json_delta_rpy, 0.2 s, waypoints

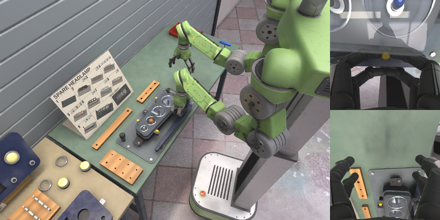R 465 -279 133, 0 1 -100, -97 25 0, 114, tips 19 -65 147, 18 65 147, -18 65 147, -18 -65 146. L 394 -31 52, 0 0 -100, -26 -97 0, 11, tips 19 14 131, 18 -13 130, -18 -6 129, -18 6 130. Base. Camera 215 751 1094, 20 -58 -79, -94 -33 0

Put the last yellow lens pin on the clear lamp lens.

{"right": {"position": {"x": 0.0, "y": -0.2, "z": 0.0}, "grip": 0.91, "thumb": {"thumb_x": 0.3, "thumb_y": -0.7, "thumb_z": 0.0}, "index": {"index_x": 0.0, "index_y": 0.1, "index_z": -0.3}, "middle": {"middle_x": 0.0, "middle_y": 0.4, "middle_z": 0.2}, "ring": {"ring_x": 0.0, "ring_y": -0.1, "ring_z": -0.1}}, "left": {"position": {"x": -0.2, "y": 0.1, "z": -0.8}, "rotation": {"roll": 0.0, "pitch": 0.1, "yaw": 0.0}, "thumb": {"thumb_x": 0.0, "thumb_y": 1.0, "thumb_z": 0.0}, "index": {"index_x": 0.0, "index_y": -1.0, "index_z": 0.0}, "middle": {"middle_x": 0.0, "middle_y": -1.0, "middle_z": 0.0}, "ring": {"ring_x": 0.0, "ring_y": 1.0, "ring_z": 0.0}}}
